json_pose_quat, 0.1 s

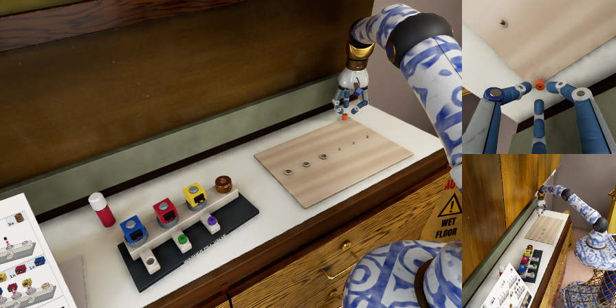R 445 -521 57, 4 -6 -100, 100 -4 4, 29, tips 0 -23 147, 20 11 146, -19 11 146. Base. Camera 198 358 562, 53 -58 -62, -78 -61 -9
{"arm": {"position": [0.445, -0.521, 0.057], "rotation": [0.037, 0.720, 0.692, -0.008], "gripper": 0.029, "thumb": [0.000, -0.023, 0.147], "index": [0.020, 0.011, 0.146], "middle": [-0.019, 0.011, 0.146]}, "base": [0.000, 0.000, 0.000]}

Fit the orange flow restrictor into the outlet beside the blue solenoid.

{"arm": {"position": [0.448, -0.521, 0.044], "thumb": [0.000, -0.022, 0.146], "index": [0.019, 0.012, 0.146]}}
